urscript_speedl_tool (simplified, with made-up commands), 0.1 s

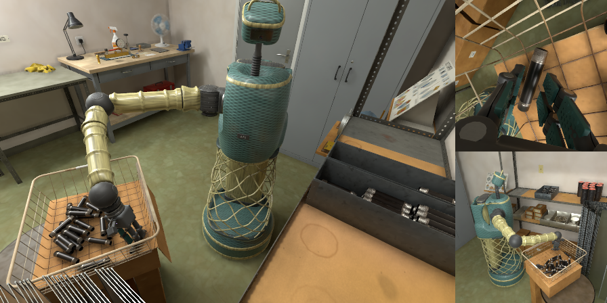R -319 803 523, 30 95 -5, -93 31 21, 30. Base. Camera 1587, 3 58 81, 100 -6 0

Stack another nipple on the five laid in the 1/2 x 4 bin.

speedl(in_tool([-0.002, 0.005, 0.056, 0.00, 0.00, 0.00]), a=5)
rq_move(187)
set_base([0.000, 0.000, 0.00])
